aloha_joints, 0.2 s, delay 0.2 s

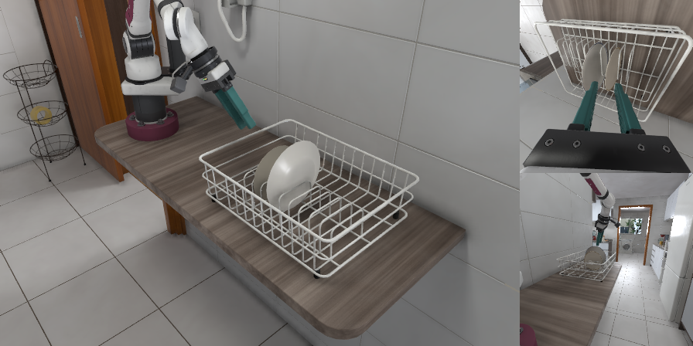R joints -30 34 79 16 61 -136, 417 355 1115, 6 52 -85, -72 -57 -40, 30. Camera 1248 443 1523, -84 -6 -54, -6 100 -1
[-0.519, 0.594, 1.370, 0.271, 1.064, -2.373, 0.37]

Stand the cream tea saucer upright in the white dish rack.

[-0.496, 0.522, 1.306, 0.175, 1.219, -2.356, 1.00]
